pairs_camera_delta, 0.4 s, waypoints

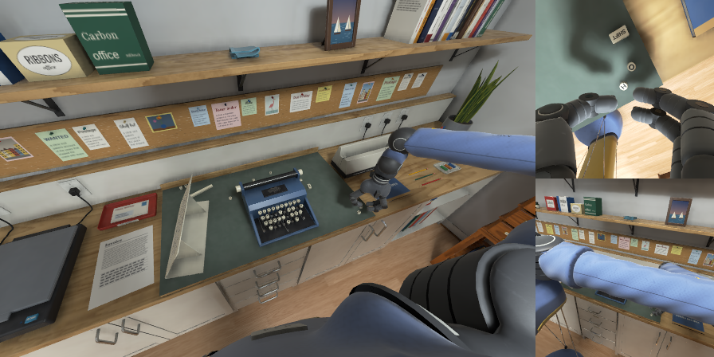R 449 132 881, 0 71 71, 97 18 -17, 19, tips 0 -22 158, 15 20 160, -15 20 160. Base. Head -20 45. Camera 799, -1 -70 -71

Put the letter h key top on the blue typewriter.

position x=+0 y=-2 z=+4 rotation rx=+0.2 ry=+32.0 rz=+31.6 grip=+1 thumb thumb_x=+0 thumb_y=+0 thumb_z=+0 index index_x=+0 index_y=+0 index_z=+0 middle middle_x=+0 middle_y=+0 middle_z=+0 | base forward=+0 left=+0 turn_left=+0.0 | head pan=+0.1 tilt=+0.0
